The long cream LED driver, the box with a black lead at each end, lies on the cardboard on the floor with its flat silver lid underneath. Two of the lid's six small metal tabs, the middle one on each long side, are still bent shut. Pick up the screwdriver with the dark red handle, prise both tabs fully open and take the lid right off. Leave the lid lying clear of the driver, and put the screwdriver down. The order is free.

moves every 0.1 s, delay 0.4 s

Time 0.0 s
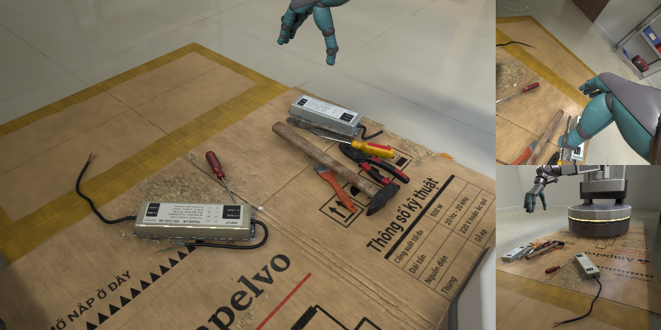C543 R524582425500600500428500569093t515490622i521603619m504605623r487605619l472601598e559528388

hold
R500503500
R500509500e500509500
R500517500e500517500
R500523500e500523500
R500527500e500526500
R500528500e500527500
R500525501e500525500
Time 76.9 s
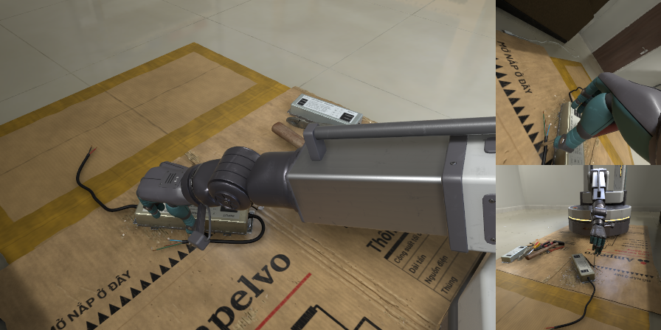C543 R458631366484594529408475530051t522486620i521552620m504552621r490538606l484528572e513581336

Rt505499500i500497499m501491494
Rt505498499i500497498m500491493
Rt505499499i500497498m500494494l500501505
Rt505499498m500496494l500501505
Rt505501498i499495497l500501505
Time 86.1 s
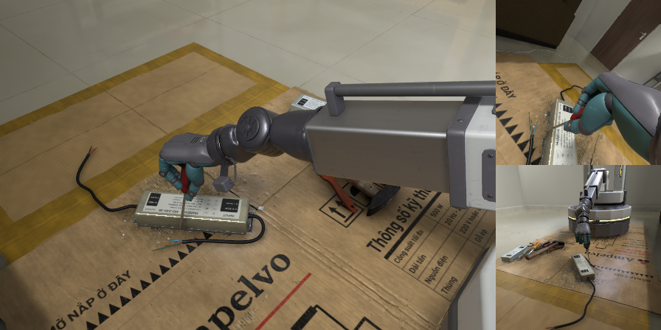C543 R462627378470595506412470538008t514514626i520536605m504537604r492523577l483529564e522578355

hold
R500500500
hold
R500500500499499499500
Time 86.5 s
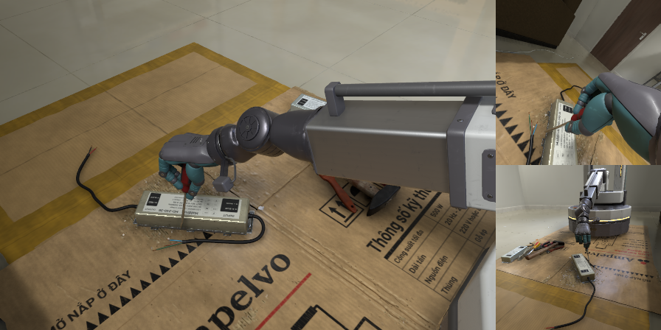C543 R462627378470595506412470538008t512513625i519535604m504537603r492523577l483529564e522578355

R499501500499497496500
R499501501499496494500
R500502501498494492500
R500503501498494492500
R499503500499495494500
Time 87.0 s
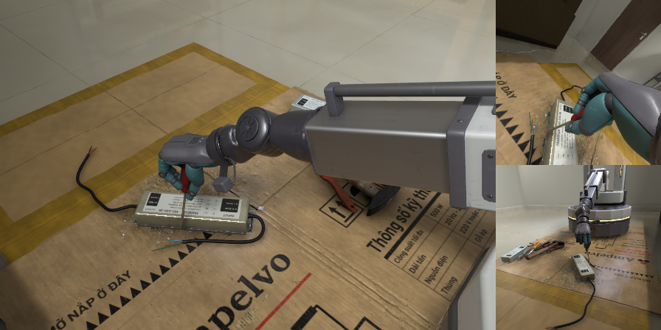C543 R462627378471596505412471537008t511513625i519535604m504537603r492523577l483529564e521578355

R499501500499497496500
R500500500
hold
hold
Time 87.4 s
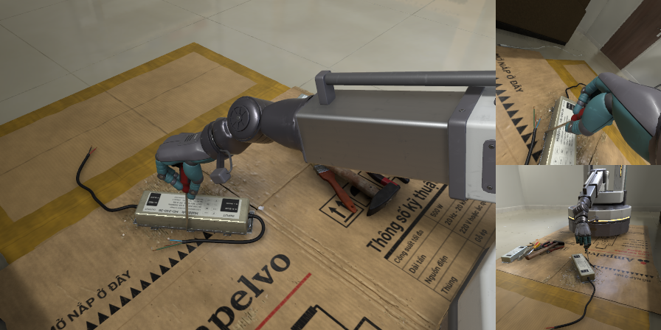C543 R462628378481598501407481531008t511513625i519535604m504537603r492523577l483529564e517576359

R500502500
R501504500
R501506500500500501500
R500507500500500502500t505536492i500496496
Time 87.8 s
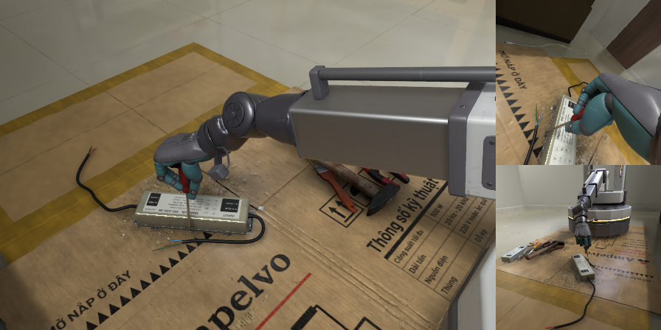C543 R462628378483599501406484529008t511513625i519535604m504537603r492523577l483529564e517575360

R500509499i500494494
R500511498500500502500i500492493
R499514498i500490491
R499515498500501502500
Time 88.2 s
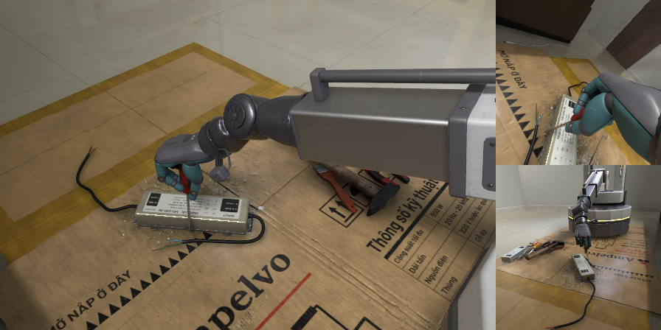C543 R462629378482598501406483529008t511513625i520535604m504537603r491523577l483529564e517576360

R499516497i499490490
R499515497500500503500
R500501500500500500500
hold
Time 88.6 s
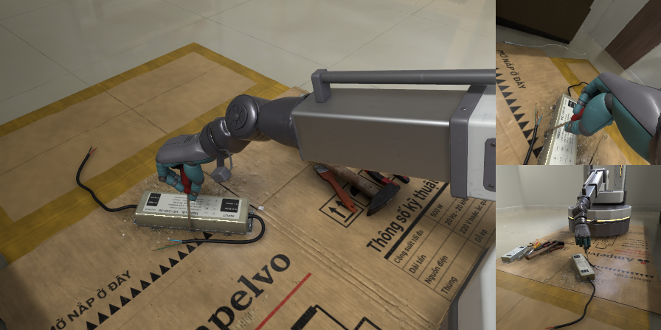C543 R462629379482598501406482530008t513513625i520535604m504537602r491523576l483529564e517577360

hold
hold
hold
R499504499500500502500
